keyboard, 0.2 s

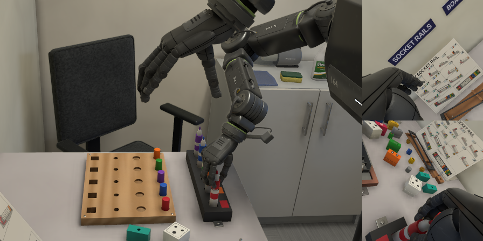R 134 618 944, 1 100 0, -79 1 -61, 16, tips 12 25 104, 20 53 105, 5 54 105, -9 36 47, -18 35 43. L 17 233 577, 0 100 0, 99 0 13, 81, tips 13 10 103, 18 -89 104, 3 -90 105, -11 -90 102, -24 -88 86. Base. Camera 720, 3 43 90, 100 -7 0

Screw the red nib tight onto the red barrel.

R> a1 f1 q6 z3 thumb 0 -2 0 index 0 2 1 middle 0 2 0
